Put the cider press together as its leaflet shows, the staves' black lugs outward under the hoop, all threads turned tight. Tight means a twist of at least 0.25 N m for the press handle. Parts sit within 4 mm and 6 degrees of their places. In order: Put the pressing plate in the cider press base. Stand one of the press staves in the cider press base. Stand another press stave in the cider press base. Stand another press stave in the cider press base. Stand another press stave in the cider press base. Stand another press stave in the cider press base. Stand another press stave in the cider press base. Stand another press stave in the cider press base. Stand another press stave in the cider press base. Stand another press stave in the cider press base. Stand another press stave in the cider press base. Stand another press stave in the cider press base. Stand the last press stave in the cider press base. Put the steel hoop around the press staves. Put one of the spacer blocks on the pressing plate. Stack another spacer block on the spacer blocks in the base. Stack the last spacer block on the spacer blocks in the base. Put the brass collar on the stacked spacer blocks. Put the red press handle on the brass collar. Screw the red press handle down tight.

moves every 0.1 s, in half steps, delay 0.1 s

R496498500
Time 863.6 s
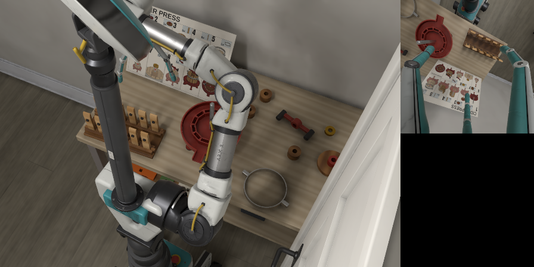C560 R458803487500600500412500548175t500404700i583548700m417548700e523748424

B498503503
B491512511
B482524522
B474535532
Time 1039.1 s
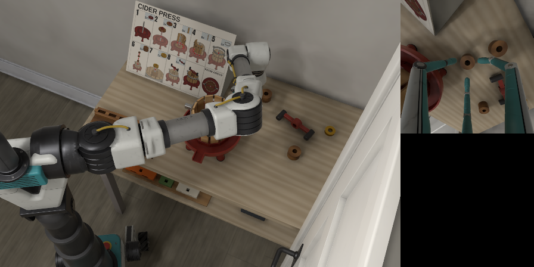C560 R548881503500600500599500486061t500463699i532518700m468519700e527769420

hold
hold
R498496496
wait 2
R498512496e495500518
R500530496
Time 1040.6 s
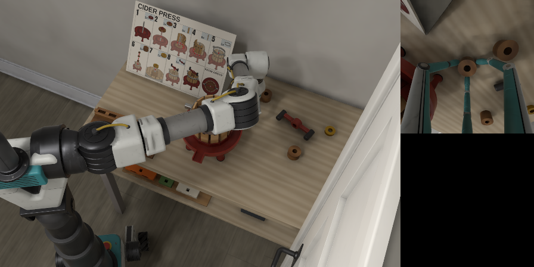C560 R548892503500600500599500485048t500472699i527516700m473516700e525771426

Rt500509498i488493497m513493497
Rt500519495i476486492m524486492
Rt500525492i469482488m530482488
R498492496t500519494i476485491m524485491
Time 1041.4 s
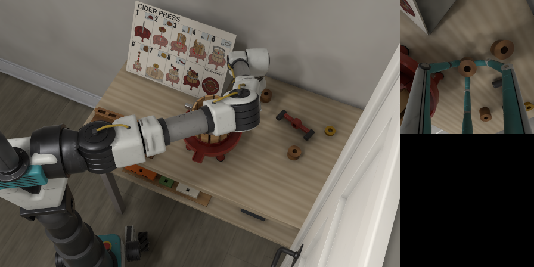C560 R548887503500600500599500485040t500474698i523514699m478514699e525770424

R477356481i488492496m511492496
R468352472t500509498i489493497m510493497
R458352468498498500500i490493497
R450354461
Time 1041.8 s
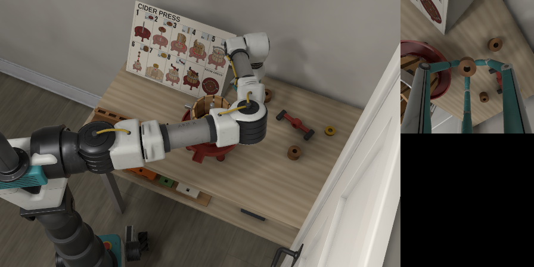C560 R544864500500600501599500485040t500473699i523514699m477513699e529766412

R439362452e508498438
R425372442
R410388431
R400402424498498500500
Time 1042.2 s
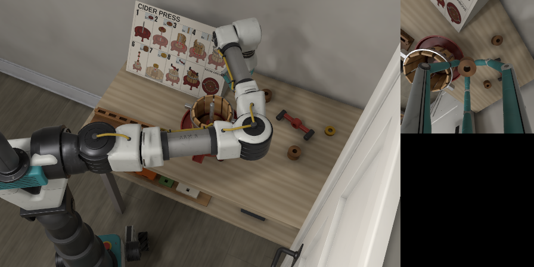C560 R536844494500600501599500486040t500473699i523514699m477513699e531765400

R394420420
R396436422e497520446
R410464433e499520456
R429486448m510492497e498520470
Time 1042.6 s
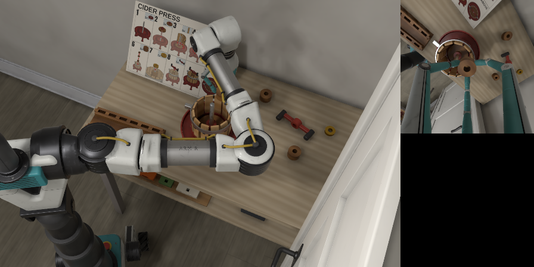C560 R517828479501600501599499487040t500473699i523514699m477513699e531766389

R456500467
R477502485
hold
R496500498500500502500
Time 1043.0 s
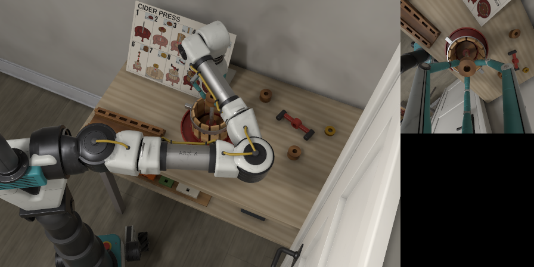C560 R510828474501600500599499487041t500473699i523514699m477513699e531769385

hold
hold
hold
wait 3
R498510500
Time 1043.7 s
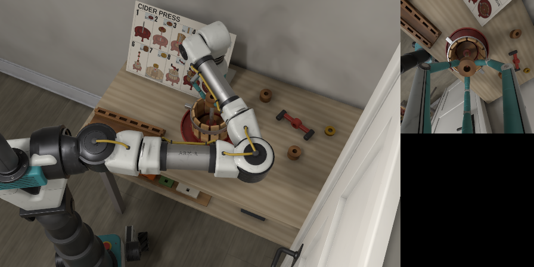C560 R510828474500600500599500487041t500473699i523514699m477513699e531769385

R498522502500500502500
R498530502
R498532500
R496542500
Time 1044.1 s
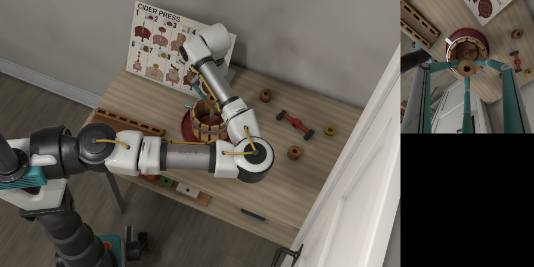C560 R510830474499600500599500487041t500473699i523514699m477513699e531768385

R496556498
R498572498
R498582498502498500500
R498584498i490492497m509491497e500502498
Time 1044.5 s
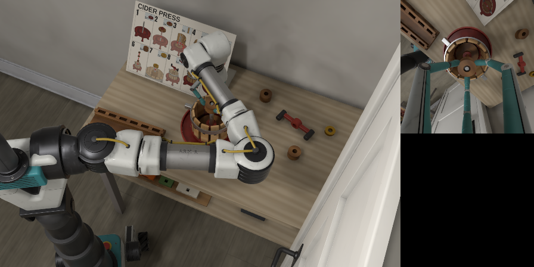C560 R510839475499600500599501487041t500473699i523514699m477513699e531768385

R498578498e500504500
R498562498e500504502
R498542498e500500502
R496522498e500498502
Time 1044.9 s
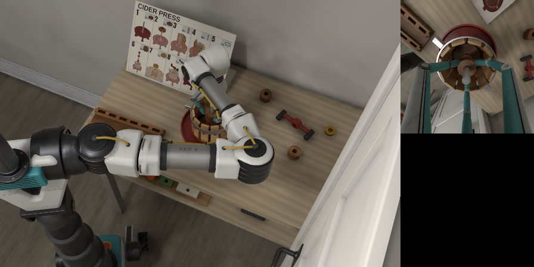C560 R510854475499600500599501488041t500473699i523514699m477513699e531768386

Re500500498
hold
R498498498
hold
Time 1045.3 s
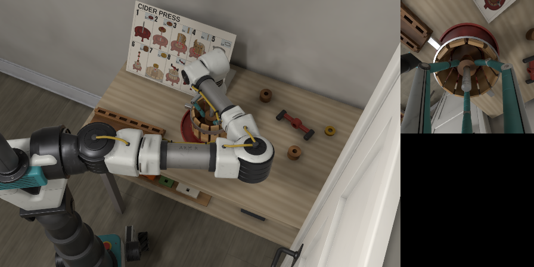C560 R510857475499600500599501488041t500473699i523514699m477513699e531768386

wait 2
Rt500507499i493494498m508494498
Rt500502499i498498499m503498499
Rt500499500i500501500m499500500
Ri501501500m499501500
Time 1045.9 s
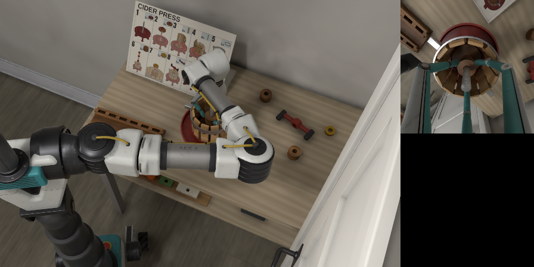C560 R510857475499600500599501488041t500472699i524513699m477513699e531768386

Rt500499500i502501500m498501500
Rt500498500i502501500m498501500
Ri502501500
Rt500499500
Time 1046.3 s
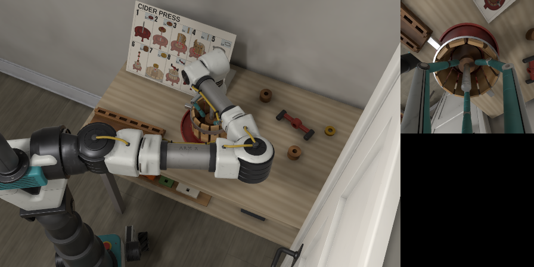C560 R510857475499600500599501488046t500470699i525515699m474514699e531768386

R498494498
R498472498
R498448498t500498500i503502500m498501500
R498422498t500494500i507504500m494504500
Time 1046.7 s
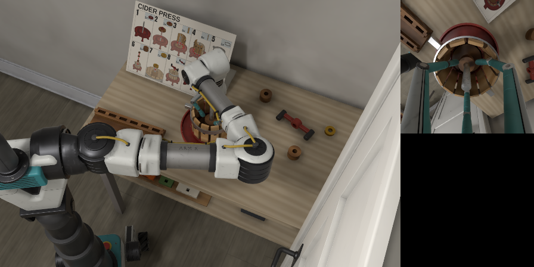C560 R510857475499600500599501488048t500469699i526515699m474514699e531768386

R500406498500502500500i505503500
R514390495e499506490
R537388488498504500500e499508488
R575422480498504500500t500499500e497510476
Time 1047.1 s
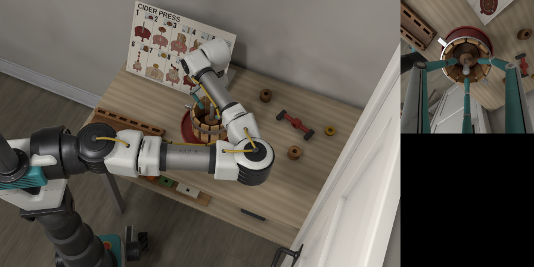C560 R511842475499600501599501487060t500464699i532519699m468518699e531768384

R608468472498506500500e496508466
R628516467e494510460
R632546468500504498500
R628564467500504498500
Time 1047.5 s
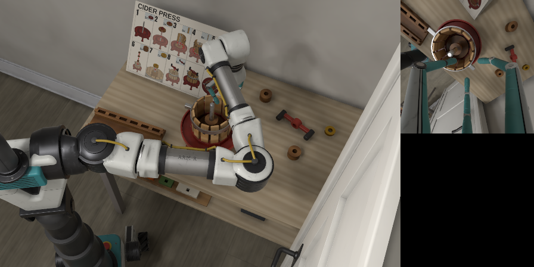C560 R527834471499600500599501485061t500463699i532519699m468518699e530770379

R620572469
R608572472500504498500e498500492
R596570475e500504502
R585570477e501504510
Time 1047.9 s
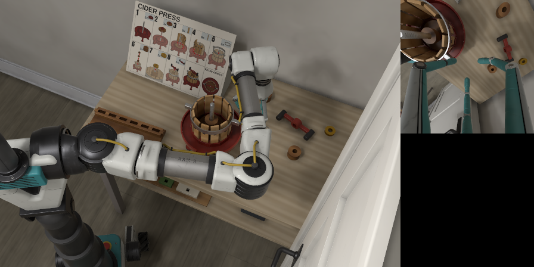C560 R548846466498600500598502483061t500463699i532519699m468518699e530770375

R581570479500502498500e503500518
R579572479500504496500e504502526
R579570481
R579570481500504498500
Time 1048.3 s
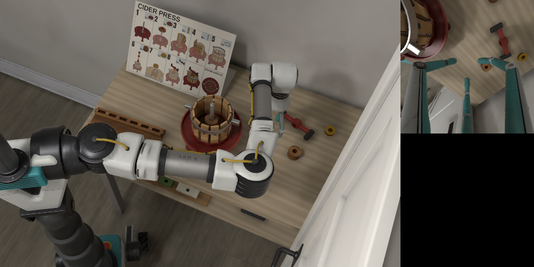C560 R561857463498600500598501481061t500463699i532519699m468518699e530770377

R579570481
R581572479500504498500
R577570480
R567562482
